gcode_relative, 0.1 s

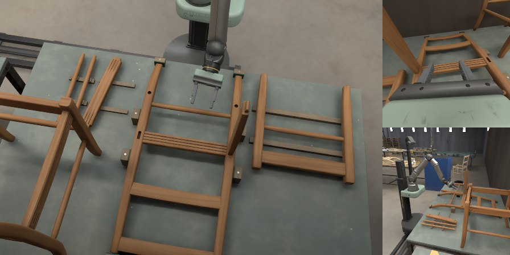R 652 123 229, 92 -6 -40, -6 -100 2, 62. Camera 1312 177 1386, -43 -6 -90, -20 98 3

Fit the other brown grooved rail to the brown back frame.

G91 G1 X-3.4 Y-22.5 Z-6.0 A-0.1 B3.4 C-0.6 S64.3
